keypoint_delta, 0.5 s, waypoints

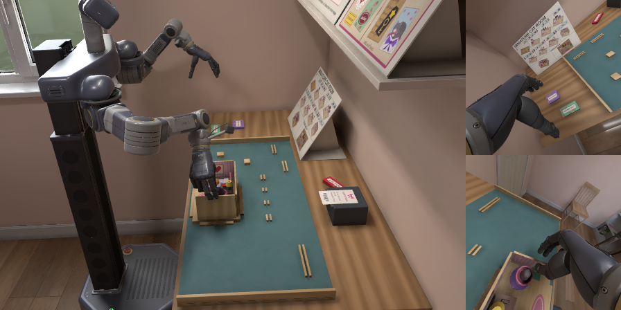R -94 767 1115, 20 98 -4, -8 -2 -100, 21, tips 15 29 125, 24 65 126, 7 65 125, -10 41 65, -22 40 58. L -157 607 1801, 0 100 0, -100 0 -2, 96, tips 15 12 123, 21 -106 124, 4 -106 125, -13 -107 122, -28 -104 102. Base. Camera 1697, -2 49 87, 100 4 0

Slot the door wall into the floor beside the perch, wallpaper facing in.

R503452496474504504506499499t500500500m500500500r500499500l501499501 L500500500499500500499500500 B500500500
